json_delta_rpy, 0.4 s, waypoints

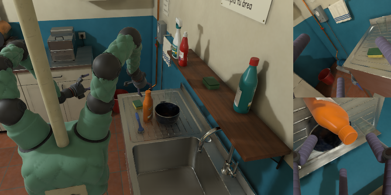R 469 -457 1186, 41 -35 -84, 88 39 27, 82. L 544 -121 1239, 61 -79 0, -79 -61 0, 102. Camera -785 -225 1970, 82 -16 -55, -19 -98 0

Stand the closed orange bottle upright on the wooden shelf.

{"right": {"position": {"x": 28.0, "y": -25.7, "z": -60.5}, "rotation": {"roll": 0.0, "pitch": -0.1, "yaw": -0.1}}, "left": {"position": {"x": -0.1, "y": 0.0, "z": 0.0}}}
